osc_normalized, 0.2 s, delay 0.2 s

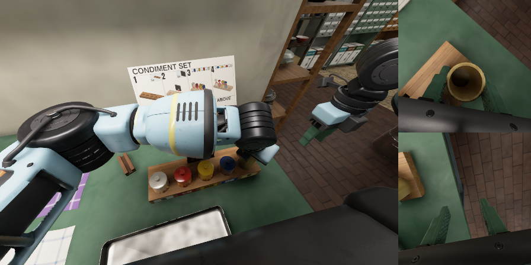R 377 -392 160, 0 -1 -100, 7 -100 1, 48. L 404 -230 103, 25 -39 -89, -85 -53 0, 49. Base. Head -12 48. Camera 206 -16 462, 65 -14 -74, -21 -98 0

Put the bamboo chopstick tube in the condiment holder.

[0.000, 0.000, 0.000, 0.000, 0.000, 0.000, 0.12, 0.000, 0.000, -0.011, 0.000, 0.000, 0.000, 0.18, 0.000, 0.000, 0.000, 0.000, 0.000]
